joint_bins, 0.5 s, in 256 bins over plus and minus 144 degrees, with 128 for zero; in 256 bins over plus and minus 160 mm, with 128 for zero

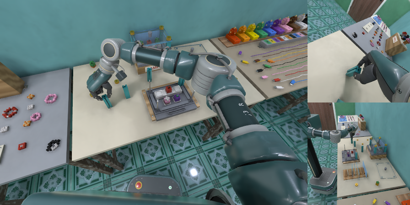R joints 81 0 -88 73 109 -65 -54, 442 241 79, 0 0 -100, -51 86 0, 7, tips 15 30 124, 15 61 126, 7 44 68, -10 40 60, -21 41 54. Torso joints 616. Base. Head 3 57. Camera 124 4 544, 54 3 -84, 6 -100 0

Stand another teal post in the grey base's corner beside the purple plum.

132 136 128 138 127 132 138 0 128 128 128 128 128 128 128 128 125 128 129 126 127 128 126 128 128 128 128 128 128
